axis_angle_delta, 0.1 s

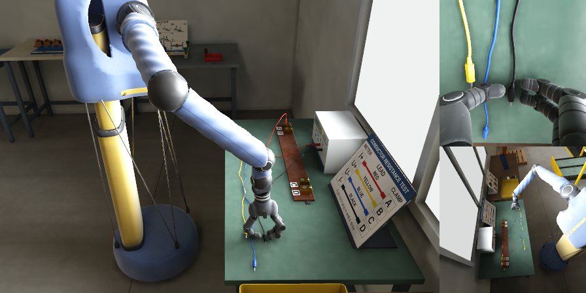R 464 -812 4, 4 -15 -99, 99 -14 6, 26, tips 0 -25 158, 15 23 160, -15 24 160. Base. Camera 100 -1806 1066, 16 84 -52, 98 -21 -3

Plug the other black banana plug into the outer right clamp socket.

position: 0.0 0.0 0.0; rotation: -0.86 0.40 0.33 0.1; gripper: 2.1; thumb: 0.0 0.4 0.0; index: 0.0 -0.4 0.0; middle: 0.0 -0.4 0.0
base: 0.0 0.0 0.0
